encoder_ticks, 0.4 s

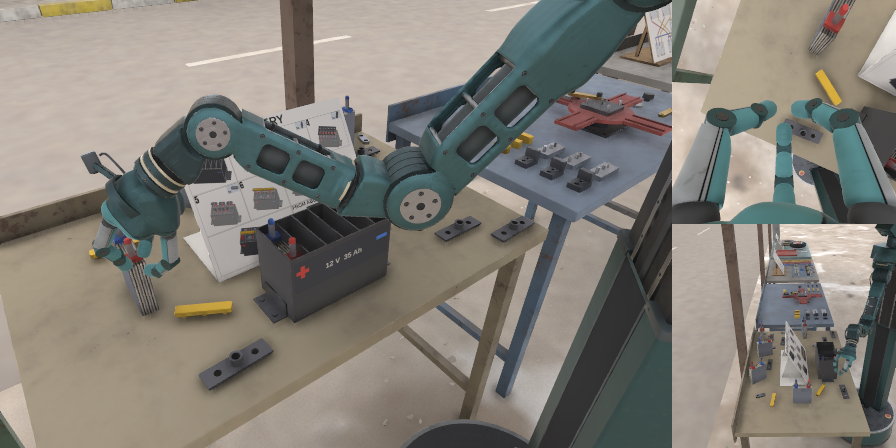R joints -19 30 88 10 -66 146, 630 183 238, 36 -8 -93, -65 -74 -19, 20, tips 0 -18 153, 16 9 153, -16 9 153. Torso joints 825. Base. Camera 234 618 664, 20 -79 -57, -97 -25 1
1827,2394,3050,2163,1300,3707,20,0,-18,153,16,9,153,-16,9,153,825,0,0,2048

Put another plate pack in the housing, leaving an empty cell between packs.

1824,2386,3074,2158,1288,3712,20,0,-18,153,16,9,153,-16,9,153,825,57,0,2047
